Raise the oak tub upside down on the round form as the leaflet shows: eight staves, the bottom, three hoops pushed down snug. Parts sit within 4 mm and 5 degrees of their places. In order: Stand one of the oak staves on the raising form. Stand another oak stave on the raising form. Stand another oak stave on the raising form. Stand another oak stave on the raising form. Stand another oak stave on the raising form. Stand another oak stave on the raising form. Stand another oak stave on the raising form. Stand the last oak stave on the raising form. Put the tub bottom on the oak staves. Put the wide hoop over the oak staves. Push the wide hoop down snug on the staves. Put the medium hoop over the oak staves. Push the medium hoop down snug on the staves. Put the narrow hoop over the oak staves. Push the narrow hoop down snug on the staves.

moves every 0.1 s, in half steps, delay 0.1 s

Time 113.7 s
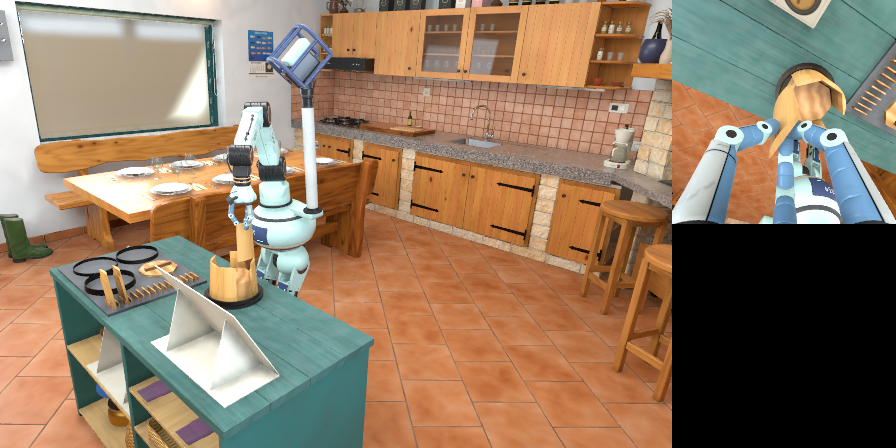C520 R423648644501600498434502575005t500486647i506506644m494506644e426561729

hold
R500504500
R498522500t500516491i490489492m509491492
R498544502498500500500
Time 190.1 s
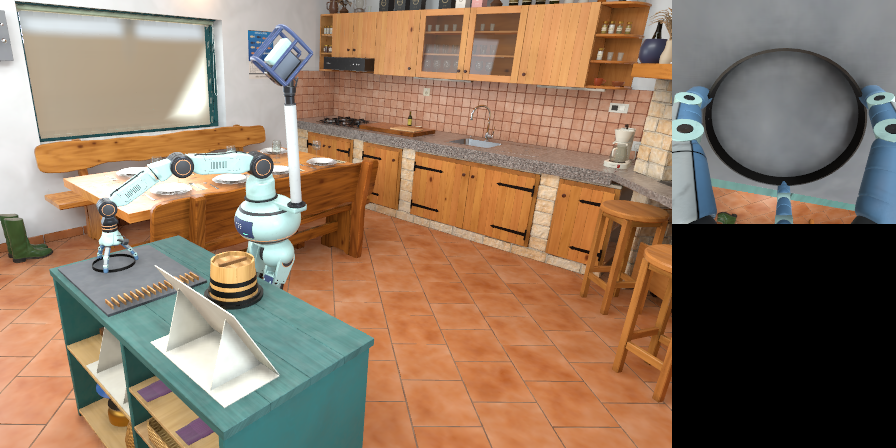C520 R267722720499600500416499446142t500410642i580546640m420546641e334622761

hold
Rm519488508
R500502500
R500492498
R502478498
R518458492496504502500
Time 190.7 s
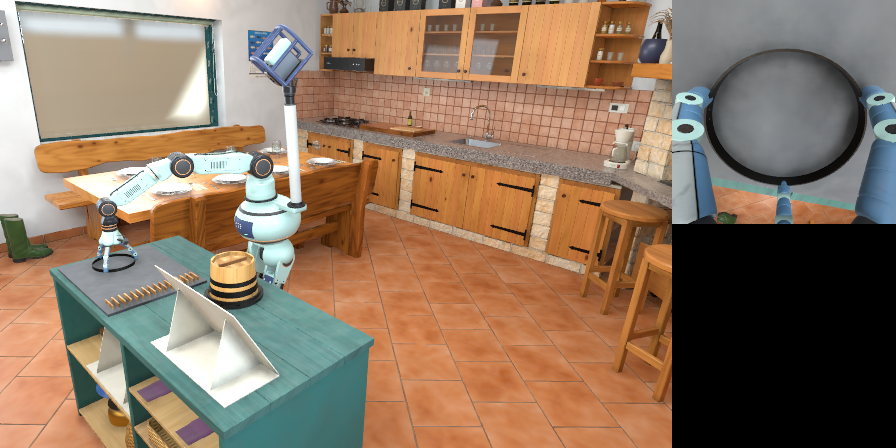C520 R267720720499600500416499445142t500411642i580546640m420546641e334620761

R540444484494510502500
R566440475492516502500
R586440467490520504500
R596440463488522504500
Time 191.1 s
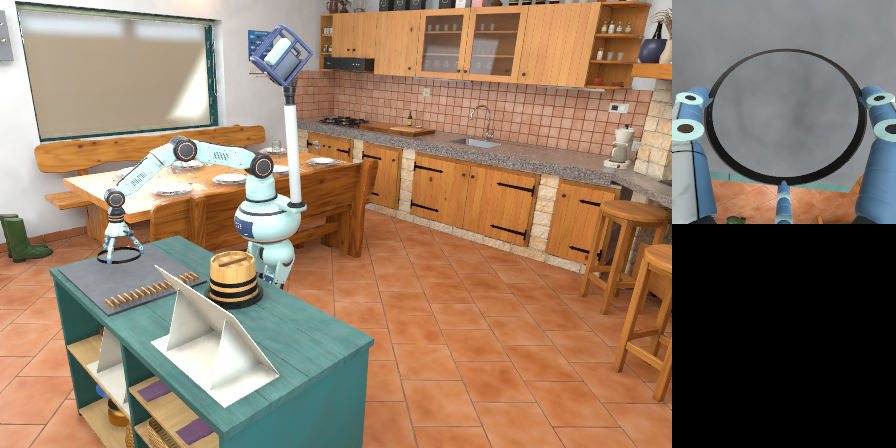C520 R280708714496600493411493456142t500411642i580546640m420546641e342597760

R602442461488524502500
R604442459488524502500
R604444459486524502500
R607446457486524500500
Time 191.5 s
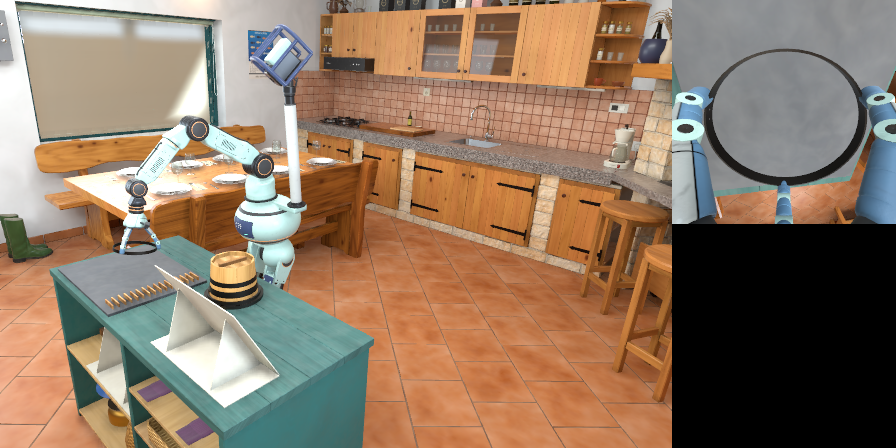C520 R300697706492599485405488471142t500411642i580546640m420546641e353581759

R606452459486522500500t500517506i482490507
R609456457486522500500
R609458457486524500500
R609460457486522498500
